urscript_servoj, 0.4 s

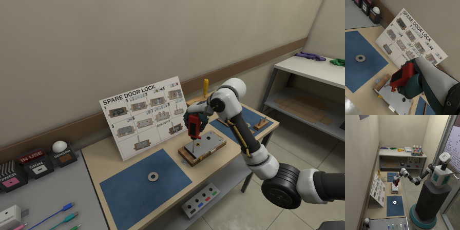R joints 40 0 101 1 -100 1, 580 -219 996, 2 3 -100, 100 1 2, 35, tips 9 22 123, 24 70 125, 8 73 125, -10 44 56, -22 42 50. Torso joints 338. Base. Camera 316 220 1452, 52 -60 -61, -77 -64 -3
servoj([0.6898, -0.0069, 1.7625, 0.0256, -1.7414, 0.0138])
rq_move(163)
set_thumb([0.009, 0.022, 0.123])
set_index([0.024, 0.070, 0.125])
set_middle([0.008, 0.073, 0.125])
set_ring([-0.010, 0.044, 0.056])
set_little([-0.022, 0.042, 0.050])
set_torso([0.338])
set_base([0.000, 0.000, 0.0000])

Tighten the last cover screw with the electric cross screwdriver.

servoj([0.6802, -0.0151, 1.7567, 0.0007, -1.7337, 0.0135])
rq_move(202)
set_thumb([0.024, 0.066, 0.103])
set_index([0.020, 0.045, 0.116])
set_middle([0.005, 0.048, 0.115])
set_ring([-0.010, 0.043, 0.056])
set_little([-0.021, 0.041, 0.051])
set_base([0.000, 0.000, -0.0001])
